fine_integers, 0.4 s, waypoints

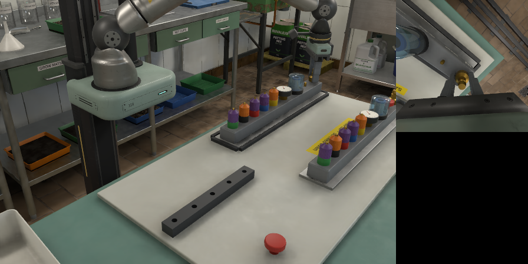R 524 456 75, 0 0 -100, -70 72 0, 29. Camera 1079 -722 542, -59 65 -48, 74 68 0
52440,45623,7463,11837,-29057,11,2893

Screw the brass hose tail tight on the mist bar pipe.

52447,45617,7470,11548,-29177,14,3893
